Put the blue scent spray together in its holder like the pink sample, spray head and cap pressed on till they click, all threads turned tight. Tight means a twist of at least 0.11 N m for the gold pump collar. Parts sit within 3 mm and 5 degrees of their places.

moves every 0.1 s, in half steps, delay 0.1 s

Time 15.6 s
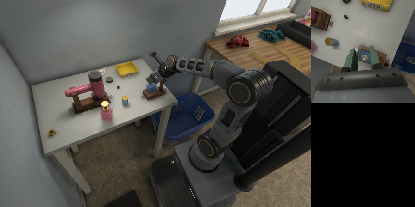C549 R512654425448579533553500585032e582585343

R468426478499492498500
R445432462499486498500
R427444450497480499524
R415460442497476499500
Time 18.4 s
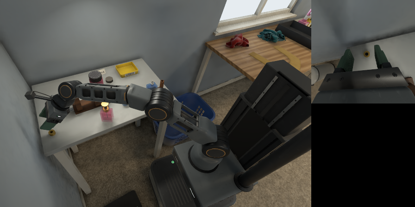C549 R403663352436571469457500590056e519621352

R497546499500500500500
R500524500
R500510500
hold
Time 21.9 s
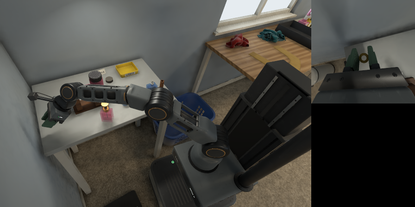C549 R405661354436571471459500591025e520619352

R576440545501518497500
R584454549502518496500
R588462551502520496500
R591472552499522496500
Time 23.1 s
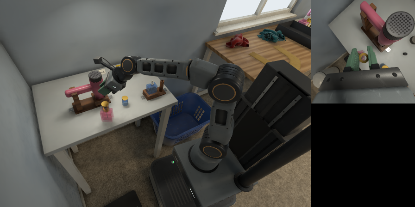C549 R461641386433574502503500600024e569587348

R586500552500520500500
R585502551501520502500
R583502547503520501500
R580502547503520501500
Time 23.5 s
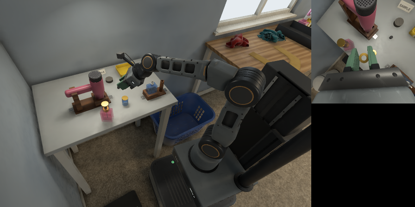C549 R480640397433573512518500598024e581585342

R576502548501518502500
R574502544501518502500
R571502544500516500500
R569502540500516500500
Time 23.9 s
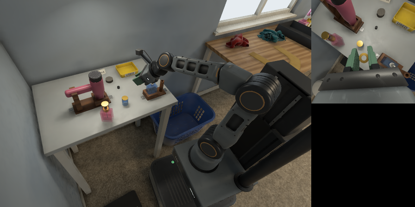C549 R497641406434572522531500595024e588585336

R566504540501516502500
R561504536501514502500
R558506535501514502500
R553508532501514502500
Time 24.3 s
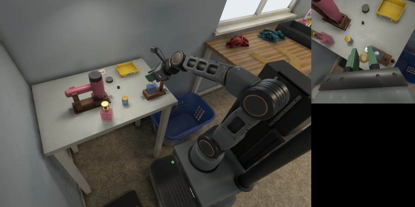C549 R511641415436571529542500591024e590586332

R544514526501510502500
R526522516500506500500
R509528506
R501522502
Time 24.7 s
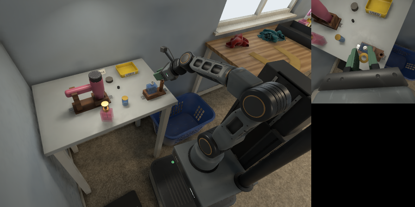C549 R520644420438570534548500588024e589586330

R498510501
hold
hold
hold
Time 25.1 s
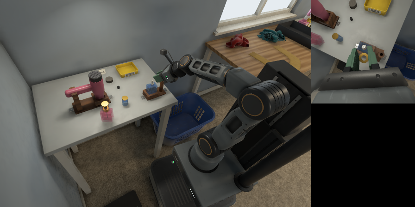C549 R520647420438571534549500587024e589586331

R486504507
R470510516
R463514520
R468514517
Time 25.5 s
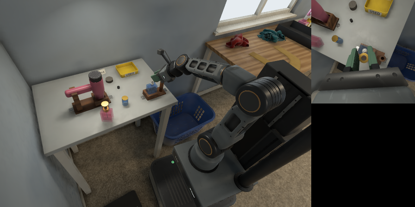C549 R516649422438571534549500587024e587585334

R479518512
R489522505
R498524501
R500522500
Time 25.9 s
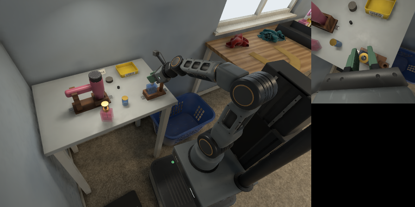C549 R512653424438571534549500587024e584585340

R500514500
R500506500
R500502500
hold
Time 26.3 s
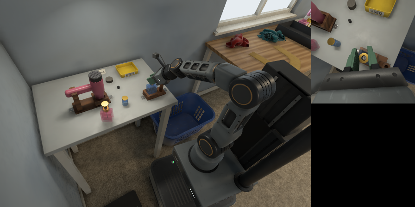C549 R512655424438571534549500587024e584585341

hold
hold
R500504500
R501508502
R501510502
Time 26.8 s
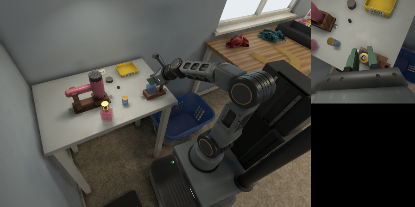C549 R512656424438571534549500587024e584585341

R500510500
hold
hold
R500502500500500500514
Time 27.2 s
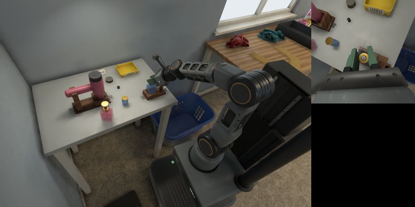C549 R512658424438571535549500587024e583585342

R500500500
hold
hold
hold
hold
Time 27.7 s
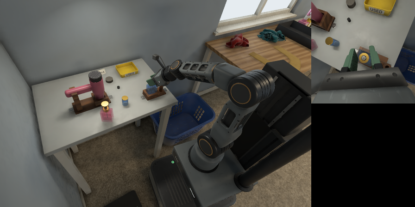C549 R512658424438571535549500587037e583585342

hold
R499500498497500495500
R499502498493500490500
R500506500489500481500
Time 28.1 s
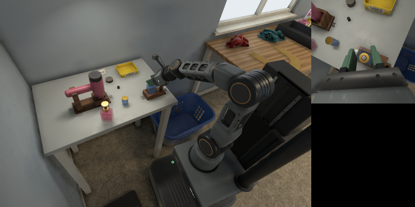C549 R512658424440572534549500587038e583585342

R502510499484500472500
R503510498481500469500
R503508498483500468500
R504508499484500470500
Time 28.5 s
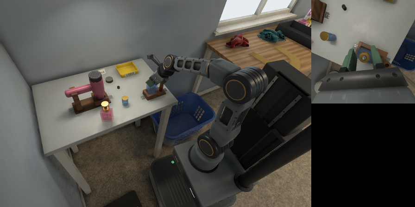C549 R513659424455586524549500587038e580585346

R503508498484500470500
R505506497481500469500
R505504497481500469500
R506504498483500468500
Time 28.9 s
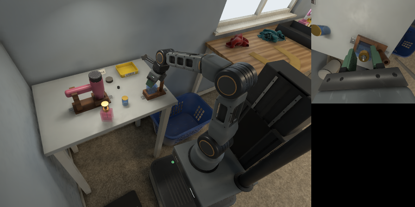C549 R514661424477596513549500587038e575586352

R507504495484500470500
R505502497486500476500
R503500498489498481500
R502500499494482487500
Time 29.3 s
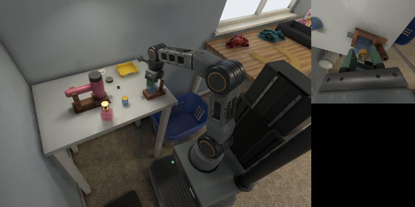C549 R515661423497600502549500587038e569588358

R500500500498460497500
R500500500500434500500
R500500500501410502500
R499500498501398502500
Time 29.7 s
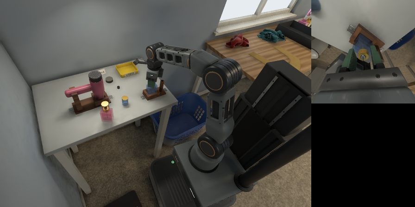C549 R515661423500600500514500599038e568589360

R500500500502396499500
R500500500502396499500
R500500500500394500500
R500500500501394502500
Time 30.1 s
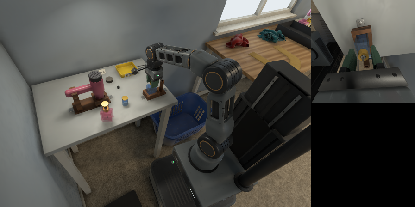C549 R515661423500600500441500581038e568589360

R500500500501396502500
R500500500502396499500
R500500500502396499500
R500500500502394499500
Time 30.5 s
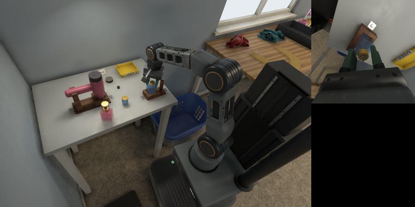C549 R515661423500600500401500516038e568589360

R500500500500396500500
R500500500500396500500
R500500500500396500500
R500500500503394501500
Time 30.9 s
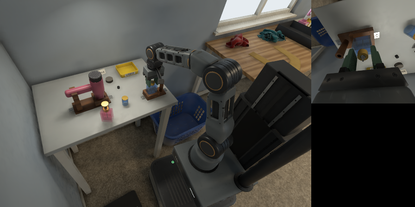C549 R515661423500600500418500443038e568589360

R500500500503394501500
R500500500502394499500
R500500500502396499500
R500500500500396500500
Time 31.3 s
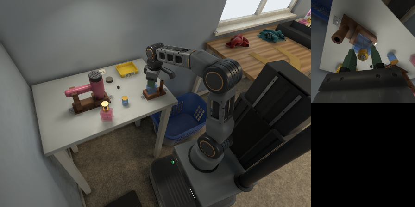C549 R515661423500600500482500402038e568589360

R500500500500396500500
R500500500502396499500
R500500500502396499500
R500500500500394500500
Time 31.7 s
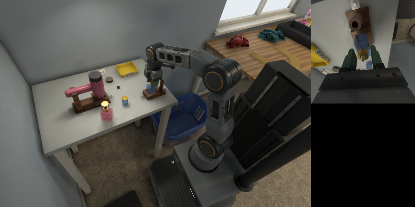C549 R515661423500600500556500417038e568589360

R500500500501396502500
R500500500501414502500
R500498500502438499500
R500500500502464499500
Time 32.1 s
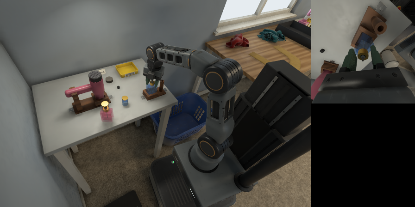C549 R515661423500600500596500471038e568589360

R500500500500484500500
R500500500
hold
hold
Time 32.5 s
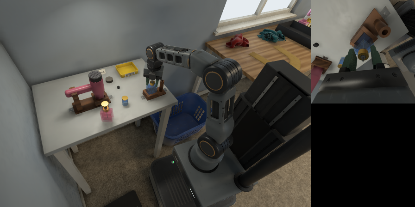C549 R515661423500600500598500483038e568589360

R500498500
R500496500500500500483
hold
hold
hold
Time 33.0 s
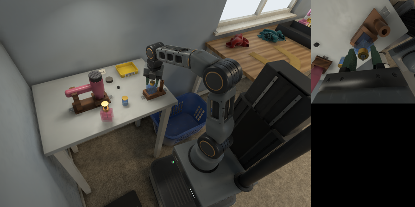C549 R515661423500600500598500483038e568589360

hold
hold
R498500501500504500500
R498500501500522500500
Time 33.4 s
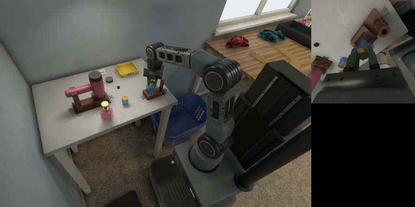C549 R515661423500600500598500482025e568589360

R500500500500546500500
R500500500500578500500
R500500500498600501500
R500500500498610501500
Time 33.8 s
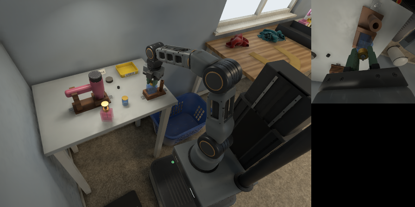C549 R515661423500600500582500443025e568589360

R500500500498612501500
R500500500500612500500
R500500500497612499500
R500500500497612499500
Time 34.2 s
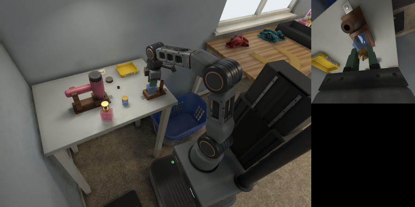C549 R515661423500600500514500401025e568589360

R500500500498612501500
R500500500500610500500
R500500500497612499500
R500500500497612499500
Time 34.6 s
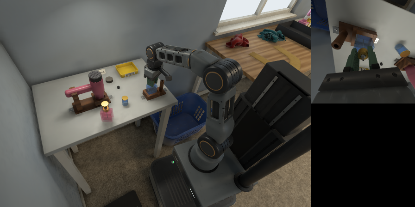C549 R515661423500600500436500423025e568589360

R500500500498612501500
R500500500498612501500
R500500500498612501500
R500500500498612501500
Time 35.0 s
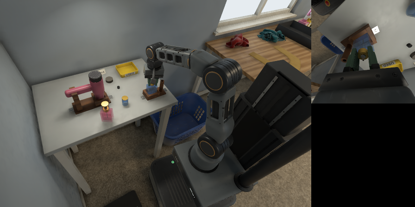C549 R515661423500600500400500495025e568589360

R500500500500612500500
R500500500500612500500
R499500498498612501500
R500500500498612501500
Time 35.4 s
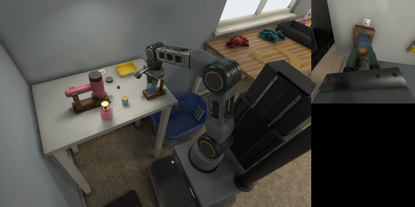C549 R515661423500600500428500570025e568589360

R500500500500612500500
R500500500500612500500
R500500500500608500500
R500500500500590500500
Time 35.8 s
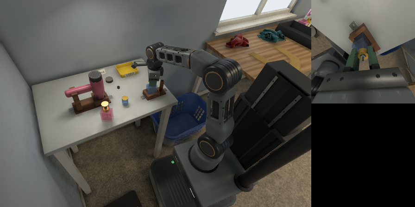C549 R515661423500600500503500600025e568589360

R500500500500564500510
R500500500500536500508
hold
hold
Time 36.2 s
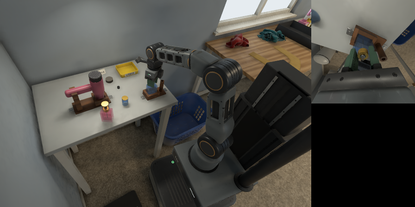C549 R515661423500600500542500591034e568589360

R500500500500496500500
R500500500500476500500
R500500500500452500500
R500500500500424500500
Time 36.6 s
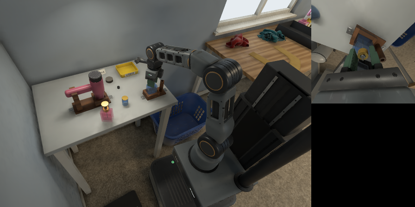C549 R515661423500600500531500595033e568589360

R500500500500400500500
R500500500500390500500
R500500500503388501500
R500500500503388501500
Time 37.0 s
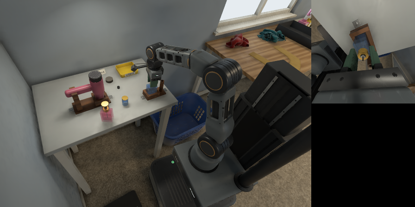C549 R515661423500600500460500592033e568589360

R500498500500388500500
R498500501500388500500
R500500500502388499500
R500500500502388499500
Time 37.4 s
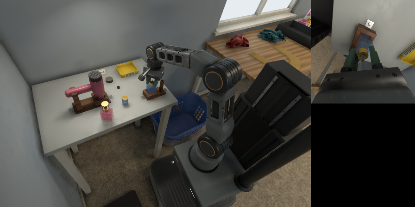C549 R515661423500600500405500532033e568589360

R500500500500388500500
R500500500500388500500
R500500500503388501500
R500500500503388501500
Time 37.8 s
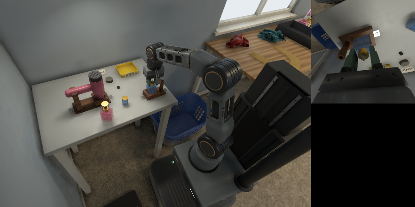C549 R515661423500600500412500452033e568589360

R500500500500388500500
R500500500500388500500
R500500500502388499500
R500498500502388499500
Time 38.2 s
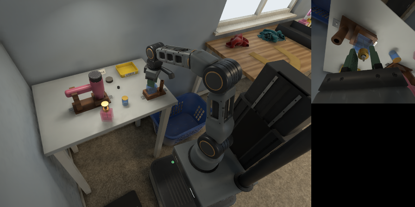C549 R515661423500600500476500403033e568589360

R500500500502388499500
R500500500501388502500
R500500500501386502500
R500500500502388499500
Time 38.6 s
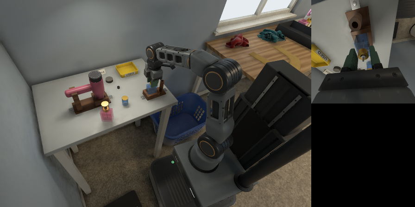C549 R515661423499600500555500417033e568589360

R500500500502388499500
R500500500502388499500
R500500500501392502500
R499500498500410500500
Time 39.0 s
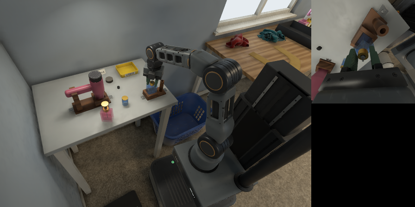C549 R515661423500600500599500484033e568589360

R500498500500434500500
R500500500500464500500
hold
R500500500
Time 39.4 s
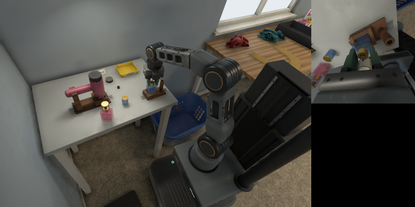C549 R515661423500600500597500525033e568589360

hold
R500500500500500500488
hold
hold
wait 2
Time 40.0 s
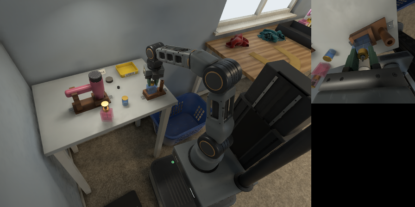C549 R515661423500600500597500525025e568589360

hold
R500500500500504500500
R500500500500524500500
R500500500500548500500
R500500500500578500500
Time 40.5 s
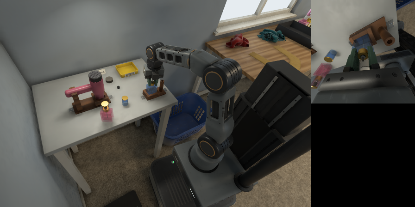C549 R515661423500600500598500518025e568589360

R500500500500600500500
R500500500500608500500
R500500500498610501500
R500500500498612501500
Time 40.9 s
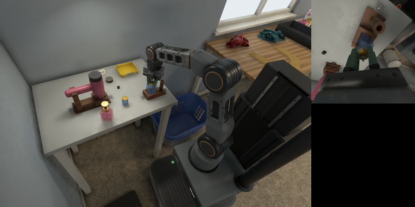C549 R515661423500600500588500452025e568589360

R500500500498614501500
R500500500500612500500
R500500500498612501500
R500500500498612501500
